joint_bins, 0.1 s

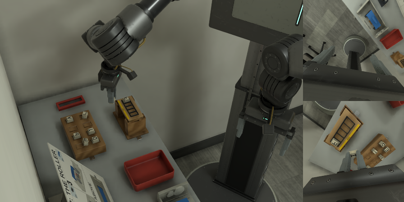R joints 75 5 129 116 63 -32 41, 281 -458 924, 5 0 -100, 94 33 5, 18. L joints 99 14 -108 130 -72 -3 -156, 371 112 1120, 0 0 -100, 0 -100 0, 110. Torso joints 945. Base. Camera 1111 214 1905, -62 -38 -68, -53 85 2

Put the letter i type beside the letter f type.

126 127 130 135 129 124 160 0 128 128 128 128 128 128 128 255 127 128 128 128
